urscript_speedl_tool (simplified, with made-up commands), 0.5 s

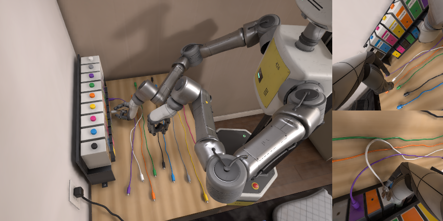R -217 909 680, -91 35 21, 16 77 -62, 8, tips 16 34 134, 17 68 136, 7 49 67, -11 47 60. L 3 769 476, 6 97 -25, 97 0 23, 11, tips 15 -31 134, 17 -70 136, 7 -47 81, -11 -43 71. Base. Camera 966, 4 79 61, 100 -4 0

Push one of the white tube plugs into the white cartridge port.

right: speedl(in_tool([0.008, 0.001, -0.014, 0.00, 0.00, 0.00]), a=5)
right: rq_move(234)
right: set_thumb([0.000, 0.000, 0.000])
right: set_index([0.000, 0.000, 0.000])
right: set_middle([-0.002, 0.000, 0.018])
right: set_ring([0.000, -0.006, 0.020])
left: speedl(in_tool([0.000, 0.000, 0.000, 0.00, 0.00, 0.00]), a=5)
left: rq_move(227)
left: set_thumb([0.000, 0.000, 0.000])
left: set_index([0.000, 0.000, 0.000])
left: set_middle([0.000, 0.000, 0.000])
left: set_ring([0.000, 0.000, 0.000])
set_base([0.000, 0.000, 0.000])
